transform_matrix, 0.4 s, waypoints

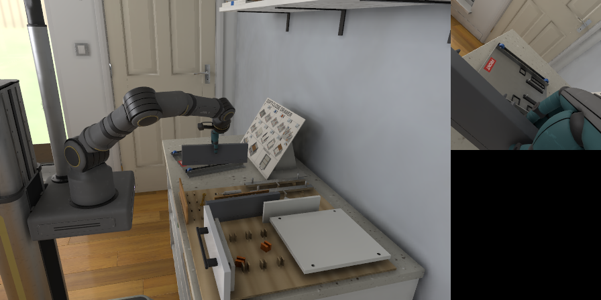R 488 166 167, -2 0 -100, 9 100 0, 11, tips 11 28 104, 17 50 105, 4 52 105. Base. Camera 269 -963 627, 21 90 -37, 98 -22 2
matrix: -0.996 0.092 -0.023 0.488 0.092 0.996 0.000 0.166 0.023 -0.002 -1.000 0.167; gripper: 0.011; thumb: 0.011 0.028 0.104; index: 0.017 0.050 0.105; middle: 0.004 0.052 0.105
base: 0.000 0.000 0.000

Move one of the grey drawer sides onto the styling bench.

matrix: -0.999 -0.034 -0.022 0.485 -0.034 0.999 0.003 0.207 0.022 0.003 -1.000 0.097; gripper: 0.000; thumb: 0.013 0.044 0.098; index: 0.017 0.039 0.101; middle: 0.004 0.045 0.103
